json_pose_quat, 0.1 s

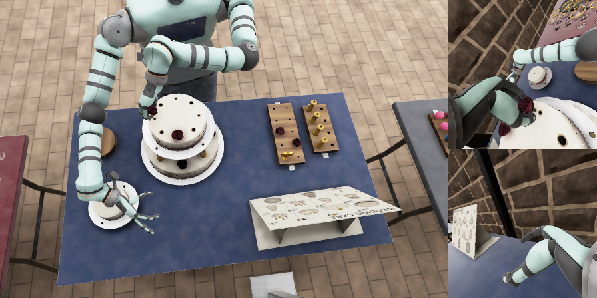R 703 -308 163, 4 86 -50, 100 -4 0, 81, tips 13 -1 104, 18 79 105, 3 128 86. L 441 -209 308, 0 0 -100, -71 71 0, 28, tips 12 -18 104, 18 -59 105, 3 -59 105. Base. Camera 960 -204 1117, -35 19 -92, 37 93 5
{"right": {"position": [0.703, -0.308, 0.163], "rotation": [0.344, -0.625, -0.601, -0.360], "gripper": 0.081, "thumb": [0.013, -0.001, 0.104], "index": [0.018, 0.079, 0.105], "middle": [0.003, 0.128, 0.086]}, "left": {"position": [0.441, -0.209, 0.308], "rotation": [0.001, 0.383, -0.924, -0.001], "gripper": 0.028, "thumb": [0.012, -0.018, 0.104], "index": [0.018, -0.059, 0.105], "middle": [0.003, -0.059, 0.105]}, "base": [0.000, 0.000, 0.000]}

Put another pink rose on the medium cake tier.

{"right": {"position": [0.704, -0.307, 0.163], "thumb": [0.013, 0.000, 0.104], "index": [0.018, 0.078, 0.105]}, "left": {"position": [0.441, -0.209, 0.292], "rotation": [0.001, 0.383, -0.924, 0.000], "gripper": 0.014, "thumb": [0.014, -0.026, 0.103], "index": [0.018, -0.053, 0.104], "middle": [0.003, -0.056, 0.104]}}
